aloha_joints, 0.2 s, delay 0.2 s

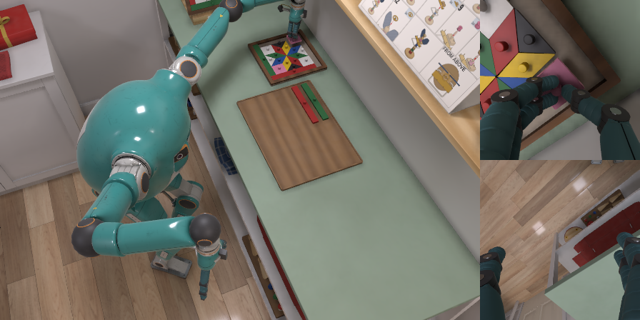R joints 37 124 8 91 -56 104 106, 407 -452 247, 0 0 -100, 0 100 0, 126, tips 0 -75 146, 12 74 147, -12 74 147. L joints 85 104 -71 46 -70 89 46, 405 734 61, 0 0 -100, 15 99 0, 2, tips 0 10 145, 12 -9 146, -12 -9 146. Torso joints 373. Base. Camera 620 -884 1443, -16 54 -82, 96 26 -1
[1.486, 1.809, -1.231, 0.800, -1.224, 1.551, 0.807, 0.02, 0.000, 0.010, 0.145, 0.012, -0.009, 0.146, -0.012, -0.009, 0.146, 0.644, 2.172, 0.134, 1.595, -0.982, 1.809, 1.846, 1.00, 0.000, -0.075, 0.146, 0.012, 0.074, 0.147, -0.012, 0.074, 0.147, 0.373, 0.000, 0.000, 0.000]

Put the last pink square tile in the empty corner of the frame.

[1.435, 1.804, -1.247, 0.812, -1.181, 1.497, 0.821, 0.00, 0.000, 0.009, 0.145, 0.012, -0.008, 0.146, -0.012, -0.009, 0.146, 0.644, 2.172, 0.134, 1.595, -0.982, 1.809, 1.846, 1.00, 0.000, -0.075, 0.146, 0.012, 0.074, 0.147, -0.012, 0.074, 0.147, 0.373, 0.000, 0.000, 0.000]
